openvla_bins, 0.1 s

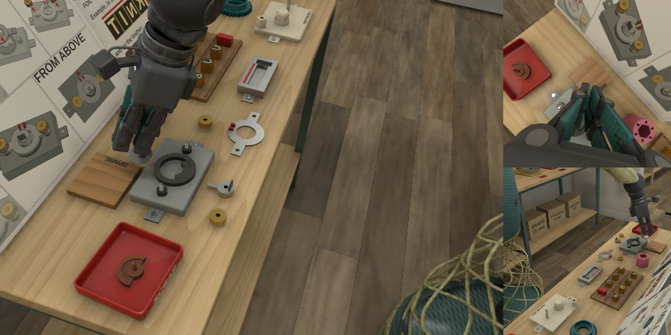R -167 -41 673, -41 68 60, -24 -72 65, 4. Camera 567, 8 -68 -73

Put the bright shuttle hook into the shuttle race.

136 127 130 128 144 151 0
